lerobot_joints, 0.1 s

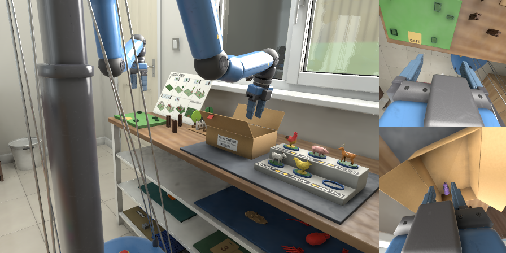R joints -5 17 83 10 -97 103, 541 -134 150, 2 18 -98, -99 12 0, 40. L joints 41 2 113 0 -115 -41, 346 450 210, 0 0 -100, 0 -100 0, 94. Torso joints 768. Base. Camera -309 -744 372, 62 74 -26, 77 -64 3
{"right_j1.pos": -5.2, "right_j2.pos": 16.7, "right_j3.pos": 82.7, "right_j4.pos": 10.2, "right_j5.pos": -97.4, "right_j6.pos": 103.4, "right_grip.pos": 43, "left_j1.pos": 41.4, "left_j2.pos": 2.2, "left_j3.pos": 113.3, "left_j4.pos": 0.0, "left_j5.pos": -115.2, "left_j6.pos": -41.4, "left_grip.pos": 100, "t1.pos": 767.7, "forward.pos": 0.0, "left.pos": 0.0, "turn_left.pos": 0.0}

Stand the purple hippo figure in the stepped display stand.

{"right_j1.pos": -11.8, "right_j2.pos": 18.6, "right_j3.pos": 78.4, "right_j4.pos": 12.3, "right_j5.pos": -92.5, "right_j6.pos": 110.9, "right_grip.pos": 43, "left_j1.pos": 41.4, "left_j2.pos": 2.2, "left_j3.pos": 113.3, "left_j4.pos": 0.0, "left_j5.pos": -115.2, "left_j6.pos": -41.4, "left_grip.pos": 100, "t1.pos": 767.7, "forward.pos": 0.0, "left.pos": -0.1, "turn_left.pos": 0.0}
